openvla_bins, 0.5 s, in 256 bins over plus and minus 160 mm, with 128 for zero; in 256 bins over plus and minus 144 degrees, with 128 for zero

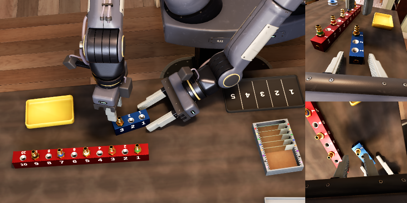R -88 18 1182, 3 57 82, 23 -80 55, 32. L -13 37 1264, -84 51 18, -34 -76 55, 55. Camera 1074, -3 -57 -82

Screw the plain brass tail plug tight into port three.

111 108 89 128 128 128 75 143 106 106 128 128 128 129
